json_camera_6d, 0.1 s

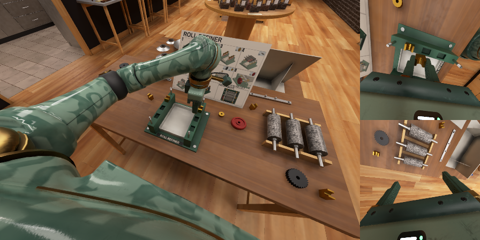R 523 -48 245, 13 29 95, -18 -93 31, 110. L 65 -52 488, 2 57 82, -32 78 -53, 26. Base. Camera 1319, 0 -58 -82
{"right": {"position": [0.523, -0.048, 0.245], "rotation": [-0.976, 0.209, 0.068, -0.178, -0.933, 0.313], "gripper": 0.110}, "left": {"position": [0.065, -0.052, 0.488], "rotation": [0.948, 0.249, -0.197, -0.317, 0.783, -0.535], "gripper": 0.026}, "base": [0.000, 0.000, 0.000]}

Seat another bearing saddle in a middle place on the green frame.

{"right": {"position": [0.523, -0.048, 0.245], "rotation": [-0.976, 0.209, 0.068, -0.178, -0.933, 0.313], "gripper": 0.110}, "left": {"position": [0.068, -0.030, 0.486], "rotation": [0.917, 0.316, -0.244, -0.398, 0.757, -0.517], "gripper": 0.000}, "base": [0.000, 0.000, 0.000]}
